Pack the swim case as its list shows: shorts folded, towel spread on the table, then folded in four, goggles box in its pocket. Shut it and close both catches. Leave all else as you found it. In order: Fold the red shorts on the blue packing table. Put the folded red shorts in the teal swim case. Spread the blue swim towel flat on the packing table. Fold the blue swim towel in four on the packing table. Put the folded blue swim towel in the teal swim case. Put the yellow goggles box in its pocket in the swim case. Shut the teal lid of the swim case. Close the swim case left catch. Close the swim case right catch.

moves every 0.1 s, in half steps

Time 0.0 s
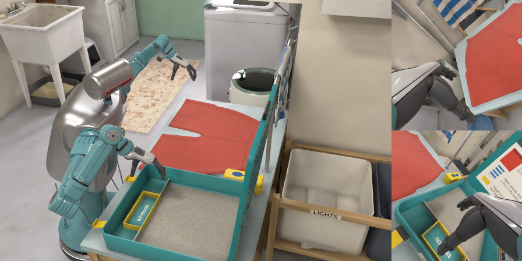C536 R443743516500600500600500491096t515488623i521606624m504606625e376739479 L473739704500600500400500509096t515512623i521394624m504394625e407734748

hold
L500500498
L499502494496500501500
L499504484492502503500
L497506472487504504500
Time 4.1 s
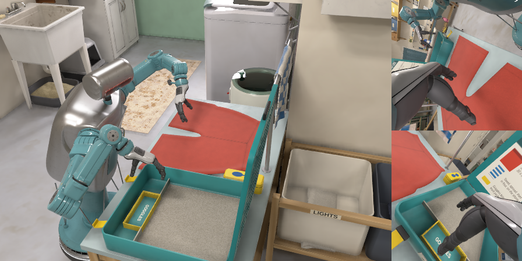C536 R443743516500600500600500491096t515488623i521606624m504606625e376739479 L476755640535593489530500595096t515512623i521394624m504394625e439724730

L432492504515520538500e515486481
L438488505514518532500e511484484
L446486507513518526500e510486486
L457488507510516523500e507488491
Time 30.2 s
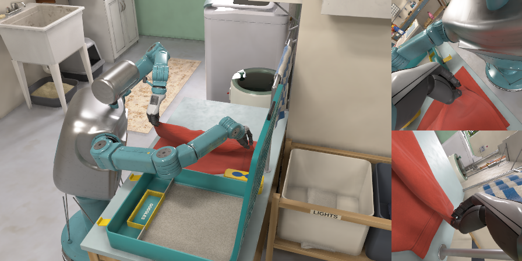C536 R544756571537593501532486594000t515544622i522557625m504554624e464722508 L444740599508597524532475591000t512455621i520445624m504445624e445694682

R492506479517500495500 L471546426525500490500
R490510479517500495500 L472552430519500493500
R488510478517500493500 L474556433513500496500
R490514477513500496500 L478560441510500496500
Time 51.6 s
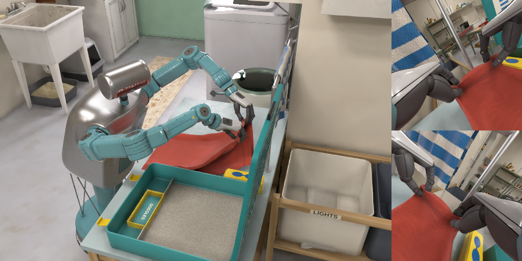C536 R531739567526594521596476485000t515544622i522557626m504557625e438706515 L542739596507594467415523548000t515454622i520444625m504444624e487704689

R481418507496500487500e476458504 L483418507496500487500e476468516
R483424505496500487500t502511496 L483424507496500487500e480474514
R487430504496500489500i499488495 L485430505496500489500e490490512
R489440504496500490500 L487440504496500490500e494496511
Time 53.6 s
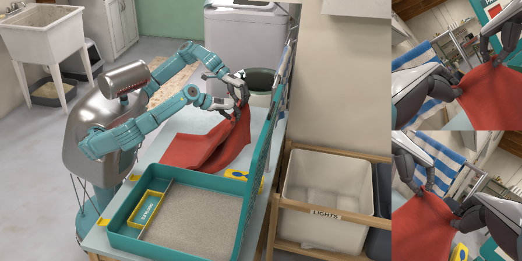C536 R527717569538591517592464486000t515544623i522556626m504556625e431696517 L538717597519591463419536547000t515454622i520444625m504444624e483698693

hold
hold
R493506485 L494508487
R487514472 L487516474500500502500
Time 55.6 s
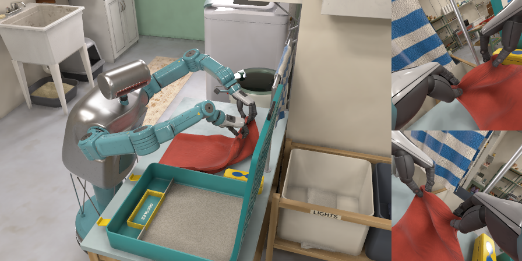C536 R536745577522595523597481485000t515544623i522556626m504556625e444707523 L547745606503595469415519549000t515454622i520444625m504444624e488710696

R529542525504500510500e528522536 L529542525504500510500e509520503
R528542524504500510500e525520536 L529542525504498510500e506514501
R526544522501500508500 L526542522504498510500
R526544520501500508500 L526544520504500510500
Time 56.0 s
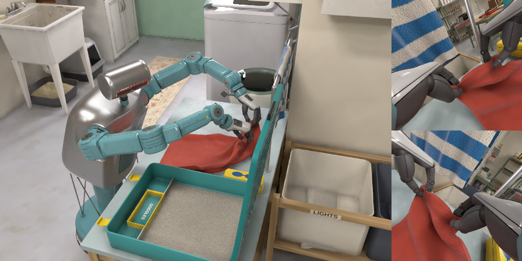C536 R542755583515596525598488484000t515544623i522556626m504556625e450712531 L553755611497596471413512548000t515454622i520443625m504444624e490714696

R525542516503502508500 L523542518503500508500
R523540514503502508500 L523542516503500508500
R520540513503500508500 L521540515503500508500
R518540513503500508500 L520538511501500508500
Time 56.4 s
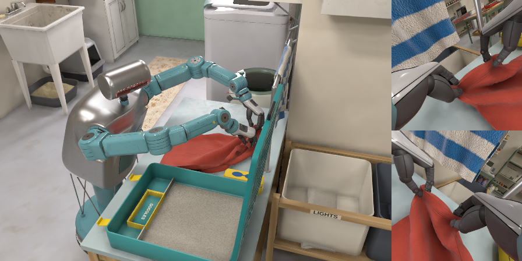C536 R546763586510596527599495484000t515544623i522556626m504556625e454719538 L557763615491596473413505549000t515454622i520443625m504444624e492720694

R518536509503500506500 L518534509501500506500
R515532507501500504500 L515534507503500506500
R515528505501500504500 L513530506
R513524504501500504500 L513524506501500504500
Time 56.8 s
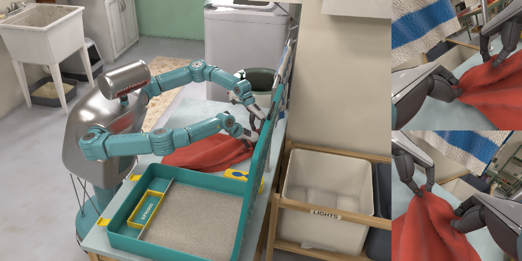C536 R550770587506596528599499484000t515544623i522556626m504556625e457725544 L560770616487596474413502549000t515454622i520443625m504444624e494724692

R507516503 L507514505
hold
R500500498500500500500 L500500500
hold
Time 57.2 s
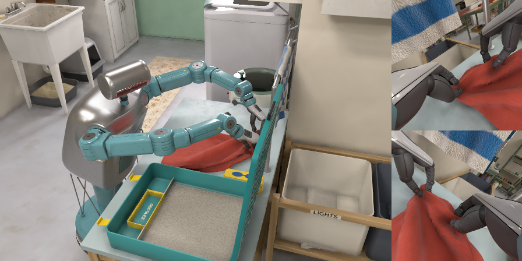C536 R550771587505596528599499484000t515544623i522556626m504556625e457727546 L561771616486596474413501549000t515454622i520443625m504444624e494725692

hold
Rt502511496i498489496
R500500500t501502499i499496498m500501499e502510498
Rt500486501i499509500m500511500e502512498
R500500500t500477502i500517500m500517500
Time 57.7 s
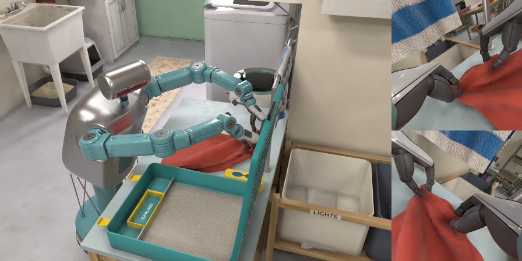C536 R550771587505596528599499484002t515541623i521558626m504559625e458728545 L561771616486596474413501549000t515454622i520443625m504444624e494725691

Rt500475501i500518500m500517500
Rt500484501m500510500
Ri500504500
Rt500497500
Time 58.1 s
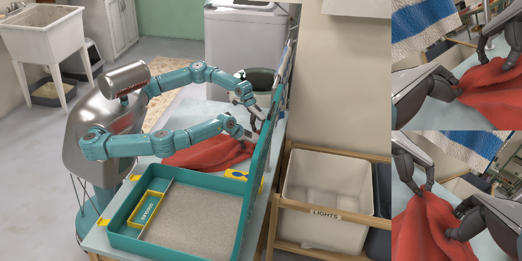C536 R550771587505596528599499484041t515519625i521575626m504575625e458728545 L561771616486596474413501549000t515454622i520443625m504444624e494725691

hold
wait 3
R500498500
hold
R500498500t499500500
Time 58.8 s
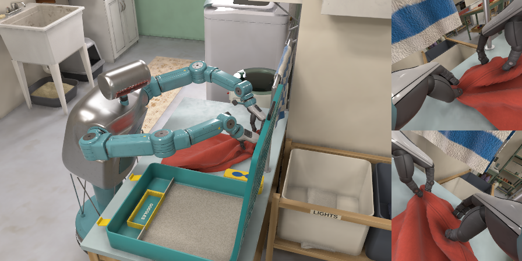C536 R550771587505596528599499484041t515518624i521574626m504575625e457728545 L561771616486596474413501549000t515454622i520443625m504444624e494725691

R500498500t500501500
hold
R500498500
R500496500t500497500i500503500m500503500
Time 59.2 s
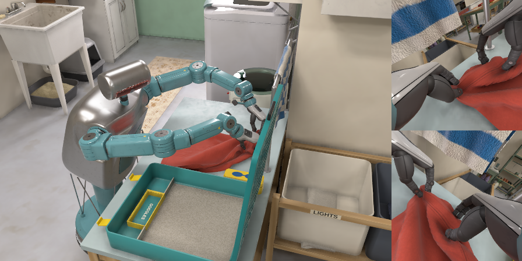C536 R550770587505596528599499484041t515519624i521574626m504575625e457728545 L561771616486596474413501549000t515454622i520443625m504444624e494725691

R500488498t500491500i500509500m500509500
R497478496t500486500i500514500m500514500
R497464494t500488500
R495456493t500492500
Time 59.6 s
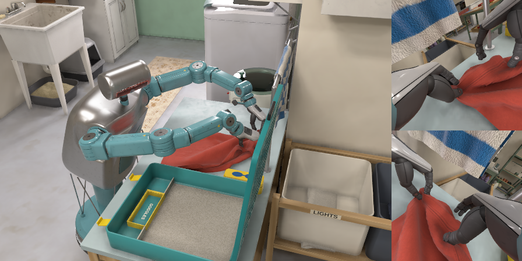C536 R550766587505596528599499484064t515508624i521587626m504587625e457726545 L561771616486596474413501549000t515454622i520443625m504444624e494725691

R490452488
R485454486
R479456483
R475462482i500501500
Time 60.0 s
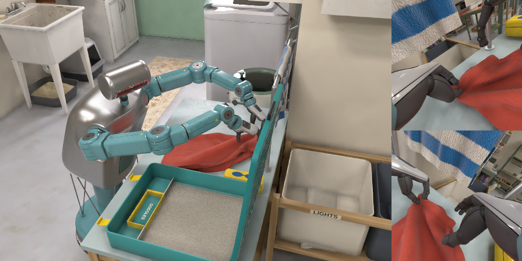C536 R547756584506596528599499484070t515504624i521588626m504589625e455721541 L561771616486596474413501549000t515454622i520443625m504444624e494725692

R477468482
R479476485
R488488492
hold
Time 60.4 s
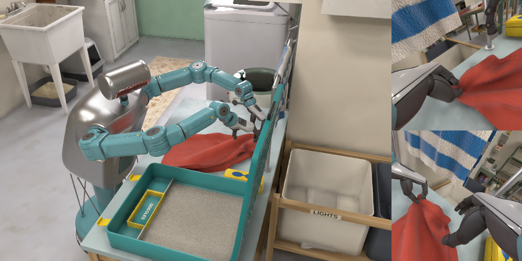C536 R542751581506596528599499484070t515504624i521589626m504589625e453718535 L561771616486596474413501549000t515454622i520443625m504444624e494725692

hold
hold
Rt500501500i500501500m500499500
R507506503t500506500i500496500m500494500
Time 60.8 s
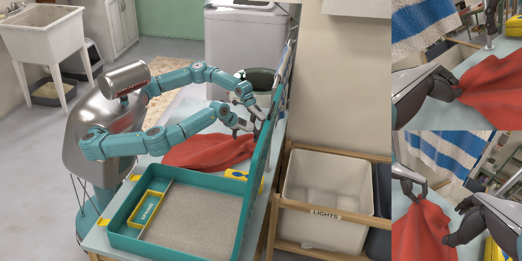C536 R543751581505596528599499484070t515504624i521590626m504589625e453718535 L561771616486596474413501549000t515454622i520443625m504444624e494725692

R517512507t500512500i500490500m500488500
R524518510
R526522512t500504500i500492500m500495500
R528526509502500502500t500503500m500498500
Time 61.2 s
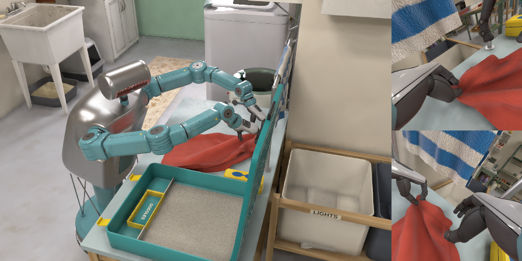C536 R548755583505596529599500484049t515514624i521579626m504578625e455721541 L561771616486596474413501549000t515454622i520443625m504444624e494725691

R526530510t500505499i500496499m500497499
R521532506t500501500i500499500m500499500
R517534505t500503500i500497500m500498500
R515536504t500499500i500501500m500501500
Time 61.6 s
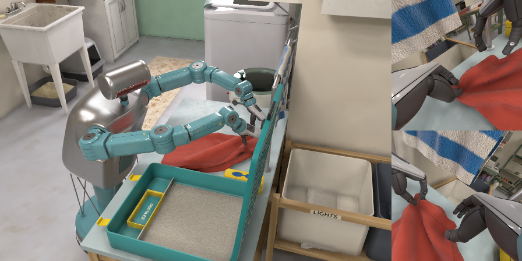C536 R552762584504595530599501484044t515517624i521576626m504576625e457725548 L561771616486596474413501549000t515454622i520443625m504444624e494725691

R513540502m500501500
R511538502t500499500
R506538501
R504532501
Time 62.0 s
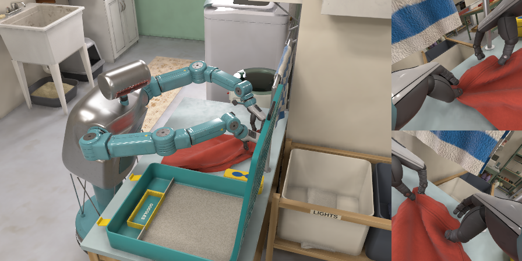C536 R554770585504595530599500484046t515516624i521577625m504577625e458730551 L561771616486596474413501549000t515454622i520443625m504444624e494725691

R502528500
R500516500
Rt500502500i500497500m500498500
Rt500506500m500499500
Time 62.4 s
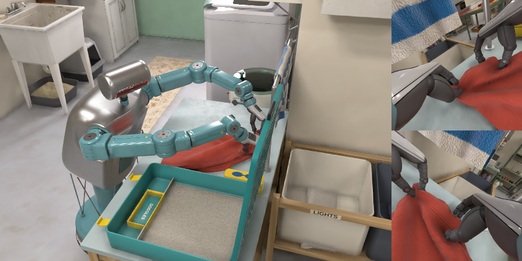C536 R554773585504595529599500484044t515517624i521576625m504577625e459732550 L561771616486596474413501549000t515454622i520443625m504444624e494725691

R498500500t500502500i500498500m500498500
R496500501t500502500i500499500
Rt500510498i499493499m500496499
R498500502t500501500i500498500m500498500
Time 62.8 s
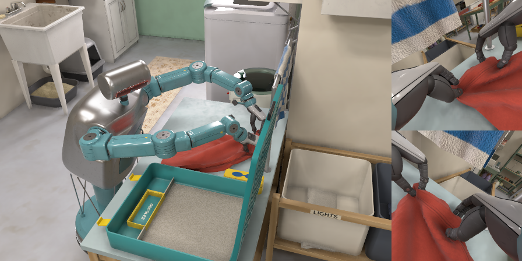C536 R553773585504595530599500484035t515523624i521572625m504574625e458732549 L561771616486596474413501549000t515454622i520443625m504444624e494725691

R496500503t500503500i500496500m500496500
Rt500501501i500497501m500496501
R496500501i500496500
Rt500503500i500495500m500496500
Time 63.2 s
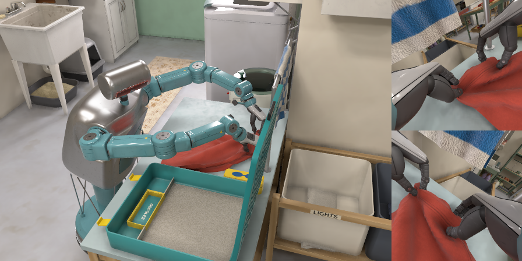C536 R552773585505595529599500484029t516525624i521569626m504570625e458732548 L561771616486596474413501549000t515454622i520443625m504444624e494725691

R496500501t500504500i500494500m500495500
Rm500495500
R498500502t500503500i500494500m500495500
R496500503t499504500i500494500m500495500
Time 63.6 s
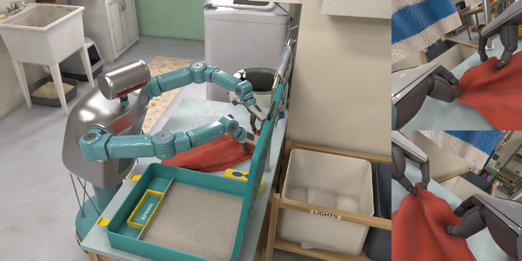C536 R552773585505595529599500484020t516528624i521563626m504564625e458732547 L561771616486596474413501549000t515454622i520443625m504444624e494725691

R496500503i500493500m500495500
R496500501t500504500m500495500
Rt500504500i500493499m500495500
R496502501t500504500i500492499m500495500
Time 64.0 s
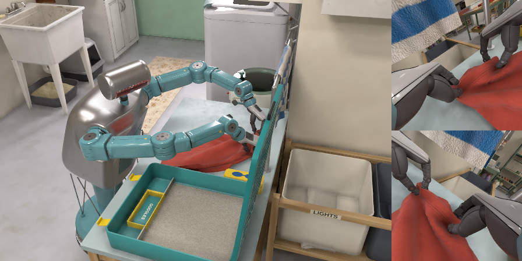C536 R551773586505595530599500484011t515532624i521557626m504559626e458731546 L561771616486596474413501549000t515454622i520443625m504444624e494725691

Rt500505500i500492499m500494500
R498500500t500505500i500493499m500494500
Rt500506500i500493499m500494500
Rt500506499i500493498m500494499
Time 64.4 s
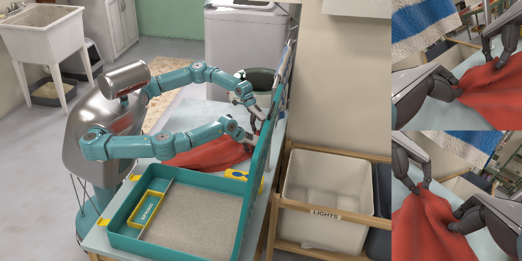C536 R551773586505595529599500484003t515535625i522552626m504553626e458731545 L561771616486596474413501549000t515454622i520443625m504444624e494725691

Rt500508499m500493499
Rt501514496i498491497m500495498
Rt503528489i497483493m500491495
Rt505541481i496475487m501486492
R500502500t505541480i496473486m501486492
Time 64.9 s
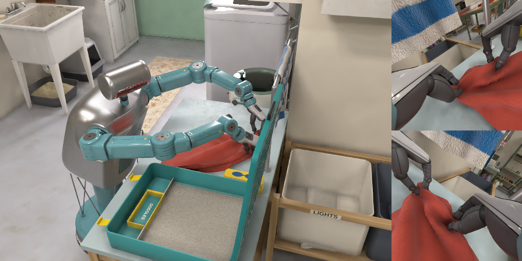C536 R551773586504595530599500484000t515536625i521550626m503550626e458731545 L561771616486596474413501549000t515454622i520443625m504444624e494725691

hold
hold
hold
R497486494498500498500 L497486494e496486499
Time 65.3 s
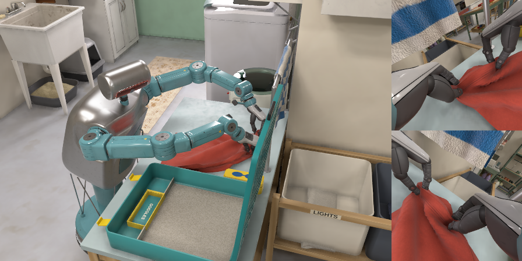C536 R551773586504595529599500484000t515536626i522549625m506550626e458731545 L561771616486596474413501549000t515454622i520443625m504444624e494725691

R492468489497500496500 L492468489500500498500e494476499
R489450486499500496500 L489450486499500494500
R487444484499500496500i496475486e487464472 L487444484499500494500
R486436480497500494500 L487438482499500494500
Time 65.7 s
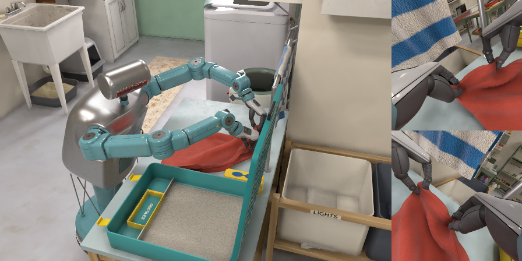C536 R549762582508596528599497484000t515536625i522550625m506550626e456726540 L559761613490596473413504549000t515454622i520443625m504444624e493720691

R484430476497500492500 L484432478499500494500
R482426477499500492500i496474486m500486492 L484426476497500494500
R482424477499500494500 L484424476497500494500e490460490
R484424476497500494500 L482422477497500494500
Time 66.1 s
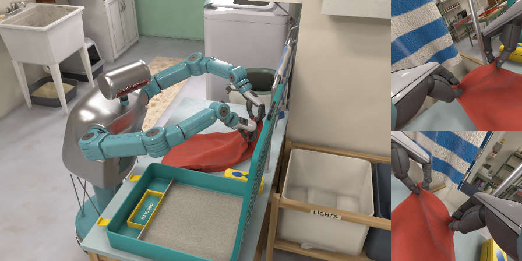C536 R545747577513596526598491484000t515537625i522550626m503549626e453718534 L555745608494596472413509549000t515454622i520443625m504444624e491713690

R484424476497500494500t505540479 L482422479499500494500
R484424478497500492500e479460485 L484426478499500494500
R484428478497500492500 L486430478497500492500
R484434478497500494500 L484434480497500494500
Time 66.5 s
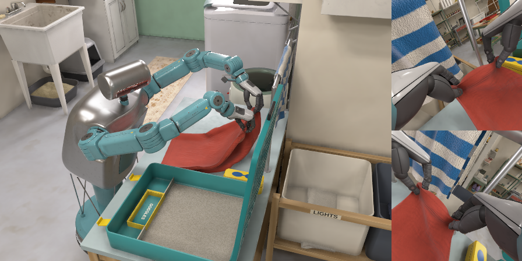C536 R542731573518595524598486484000t515537625i522550626m502549625e449710531 L552730604498595470414514548000t515454622i520443625m504444624e489706687

R486442480499500496500 L487440482499500494500
R489450484499500496500 L489448484499500494500
R492460487497500496500 L492460487
R495476493 L495476495
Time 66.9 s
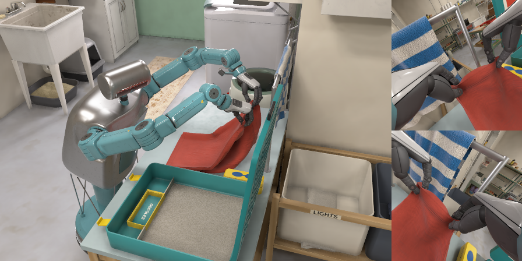C536 R540721569520595523597483484000t515537625i522550626m502549625e446706529 L550720601501595470414516548000t515454622i520443625m504444624e488702683

hold
hold
hold
hold
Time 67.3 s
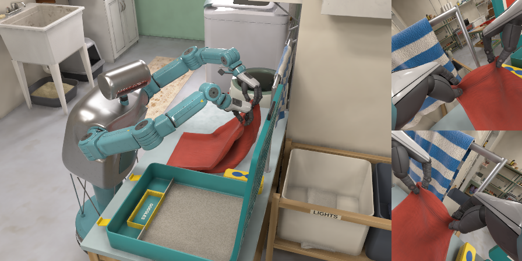C536 R540721569520595523597483484000t515537625i522550626m502549625e446706529 L550720600501595470414516548000t515454622i520443625m504444624e488701683

hold
hold
hold
hold
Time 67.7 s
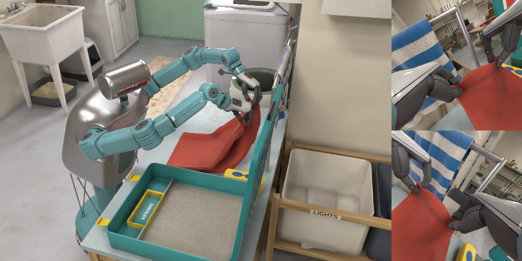C536 R540721569520595523597483484000t515537625i522550626m502549625e446706529 L550720601501595470414516548000t515454622i520443625m504444624e488701683

hold
hold
hold
hold
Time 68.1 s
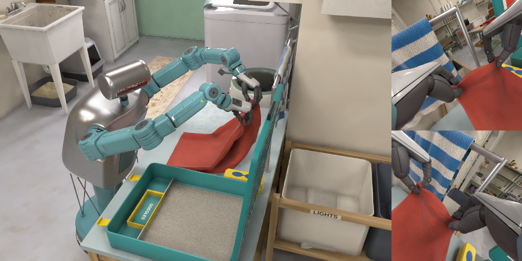C536 R540721569520595523597483484000t515537625i522550626m502549625e446706529 L550720601501595470414516548000t515454622i520443625m504444624e488701683

B493500500
B479500500
B463500500
B453500500
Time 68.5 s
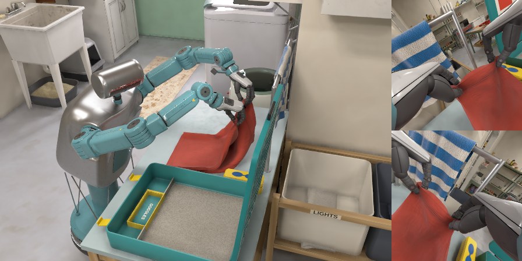C536 R529721573520595523597483484000t515537625i522550626m502549625e438706532 L539720604501595470414516548000t515454622i520443625m504444624e480701686

R496496501500500498500 B452501500
B458501500
B470500500
B487500500
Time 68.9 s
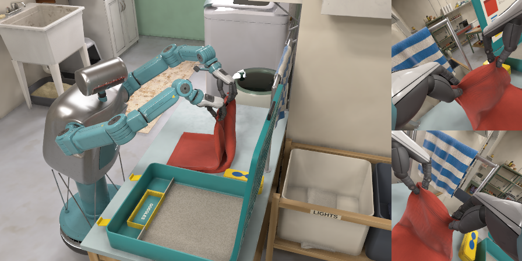C536 R513720579521595522597482484000t515537625i522550626m502549625e420705538 L523719610501595469414517548000t515454622i520443625m504444624e462701692

L504502497500500500500
hold
hold
hold
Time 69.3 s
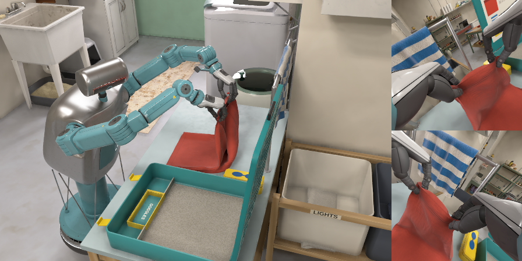C536 R514721578521595523597483484000t515537625i522550626m502549625e420706538 L524720610501595469414517548000t515454622i520443625m504444624e462702692

hold
R502502500
hold
hold
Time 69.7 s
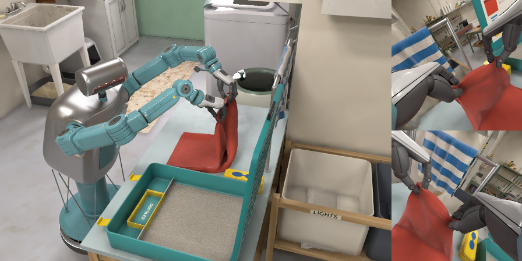C536 R514721578521595523597483484000t515537625i522550626m502549625e420706538 L524720610501595469414517548000t515454622i520443625m504444624e462701692

hold
hold
hold
R477502508503500506500 L479504508503500506500
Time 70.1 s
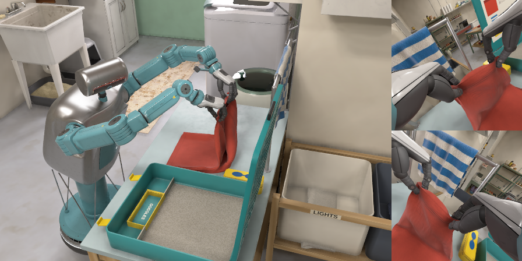C536 R514721578520595523597483484000t515537625i522550626m502549625e420706538 L524720610501595470414516548000t515454622i520443625m504444624e462701692

R454508516504500513500 L456508516504500513500
R436512519507500519500 L437512521505500519500
R429516522508500525500 L429518524508500523500t502488495i500514495m500504498
R423524525511500529500 L423526525511500527500t502485493i499516494m500506498e487494531
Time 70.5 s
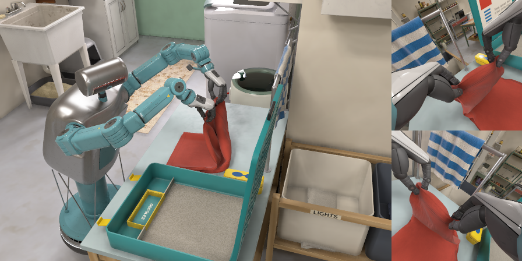C536 R500724583506596528599499483000t515537625i522550626m502549625e417705533 L510723614487596474413501549000t516454622i521444625m504444624e460701698

R418530528511500529500e483498474 L420532528509500531500t503481491i499518492m500507497e487496533
R415538527511498531500e485502472 L418540528510500533500t503478489i498520491m501508497e491504532
R415544527511498531500e487508474 L418546528511500531500t504475486i499523489m501509496e493508532
R417554526509500527500 L419552526510500525500t504473485e492512536
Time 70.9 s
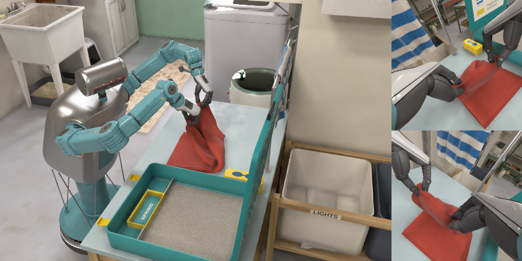C536 R481733589486592536597520485000t514538625i522550626m502548625e414706527 L492732620467592481415479548000t517453622i525445625m504446624e458701705

R419558526508500523500 L421558526508502521500m500508495e491516540
R423566525507500519500 L423566525505502519500i496523489e493522540
R429574524505500517500 L429574524507500517500e493524540
R433578522505498517500 L435578521507500517500e497526531
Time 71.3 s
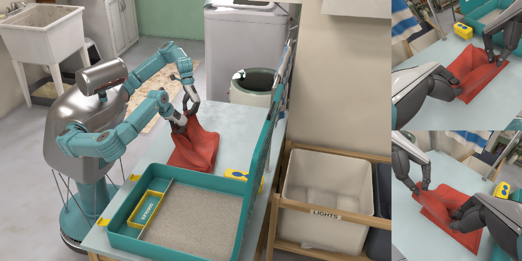C536 R465747595475588539593533485000t514538625i522550626m502548625e412710521 L475747626455588485418466547000t516452622i521444626m503446624e456705714

R438580519507498517500 L438580519505500515500t504474485i498524488m502508496e499530529
R448580517505500515500t506538480 L448580517505500515500e501528520
R456576516504500513500 L456574516504500513500t503477487i498522489
R464566512504500511500 L464564512504500511500t503476486i498523489
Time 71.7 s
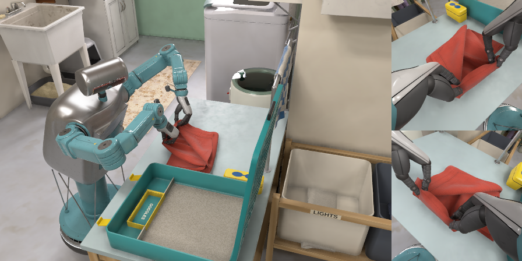C536 R453763598466584543589543487000t514538625i522550626m502548625e412718517 L464763629447584488422457546000t517452622i522445626m504446624e456711719

R471556507504500510500 L471554507504500510500t502482490i498519491m500506497
R484532503 L485532505t501489495i498514494m500504498
L494512503t501492497i499512495m500503499
hold
